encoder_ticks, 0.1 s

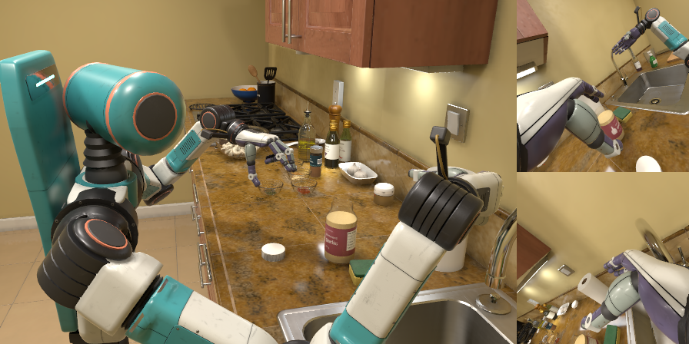R joints 57 18 10 101 63 -89 68, 604 -176 336, 14 97 -18, 98 -16 -10, 93, tips 15 -10 122, 21 103 119, 4 105 123, -13 105 119, -28 101 98. L joints 15 60 22 135 94 -67 9, 404 218 216, 25 -45 -85, -72 50 -48, 87, tips 15 4 122, 23 -98 121, 6 -99 123, -9 -32 79, -18 -32 71. Torso joints 380. Camera 175 -769 587, 18 92 -34, 98 -20 -1
2698,2253,2158,3195,2763,1041,2819,93,15,-10,122,21,103,119,4,105,123,-13,105,119,-28,101,98,2214,2728,2298,3586,3120,1284,2148,87,15,4,122,23,-98,121,6,-99,123,-9,-32,79,-18,-32,71,380

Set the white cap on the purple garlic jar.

2698,2253,2158,3195,2763,1041,2819,93,15,-10,122,21,103,119,4,105,123,-13,105,119,-28,101,98,2208,2737,2255,3587,3127,1267,2049,87,15,4,122,23,-98,121,6,-99,123,-9,-32,78,-18,-32,71,380
